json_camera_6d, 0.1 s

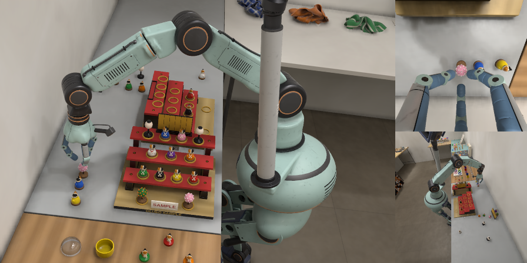R -354 79 1402, -10 76 64, -54 50 -68, 26, tips 0 -21 147, 18 11 147, -18 10 146. Base. Camera 1808, 11 -77 -63
{"arm": {"position": [-0.354, 0.079, 1.402], "rotation": [0.839, 0.410, -0.358, -0.535, 0.499, -0.681], "gripper": 0.026, "thumb": [0.000, -0.021, 0.147], "index": [0.018, 0.011, 0.147], "middle": [-0.018, 0.010, 0.146]}, "base": [0.000, 0.000, 0.000]}

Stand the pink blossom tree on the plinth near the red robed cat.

{"arm": {"position": [-0.355, 0.080, 1.404], "rotation": [0.839, 0.410, -0.357, -0.534, 0.498, -0.683], "gripper": 0.026, "thumb": [0.000, -0.021, 0.147], "index": [0.018, 0.011, 0.147], "middle": [-0.018, 0.011, 0.146]}, "base": [0.000, 0.000, 0.000]}
